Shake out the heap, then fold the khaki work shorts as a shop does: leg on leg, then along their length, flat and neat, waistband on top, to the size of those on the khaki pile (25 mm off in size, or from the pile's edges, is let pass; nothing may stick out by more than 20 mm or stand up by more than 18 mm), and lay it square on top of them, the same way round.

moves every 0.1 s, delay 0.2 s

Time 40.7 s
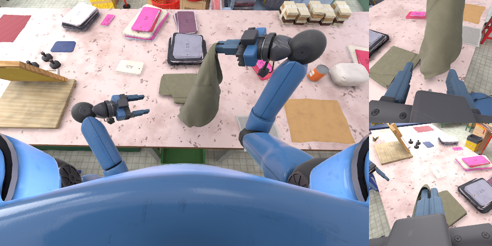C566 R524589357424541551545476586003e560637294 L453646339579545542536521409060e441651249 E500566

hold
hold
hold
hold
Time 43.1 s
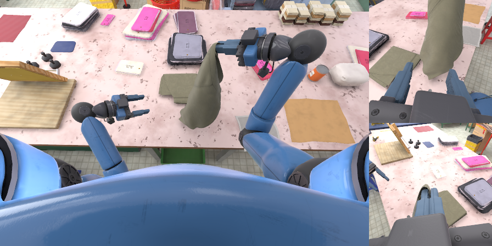C566 R524589357424541551545476586003e560637294 L453646339579545542536521409060e441651249 E500566

hold
hold
hold
hold
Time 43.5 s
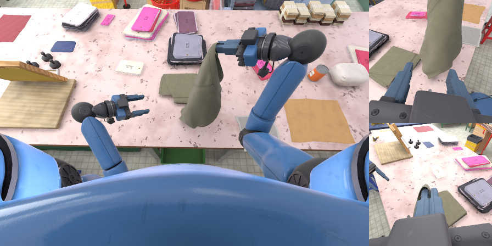C566 R524589357424541551545476586003e560637294 L453646339579545542536521409060e441651249 E500566

hold
hold
hold
hold
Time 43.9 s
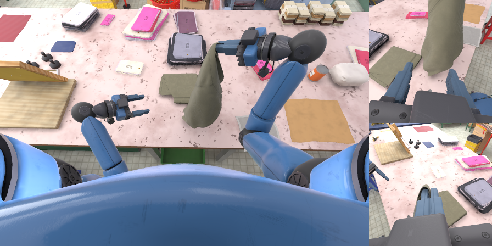C566 R524589357424541551545476586003e560637294 L453646339579545542536521409060e441651249 E500566

hold
hold
hold
hold
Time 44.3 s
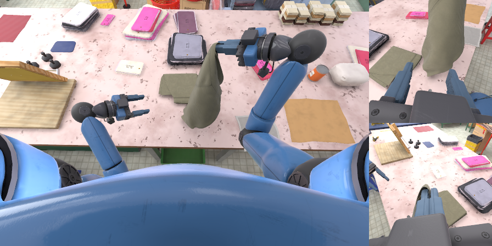C566 R524589357424541551545476586003e560637294 L453646339579545542536521409060e441651249 E500566

hold
hold
hold
hold
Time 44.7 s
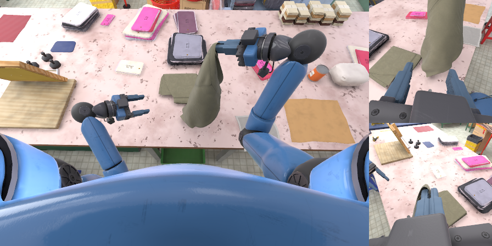C566 R524589357424541551545476586003e560637294 L453646339579545542536521409060e441651249 E500566

hold
hold
hold
hold
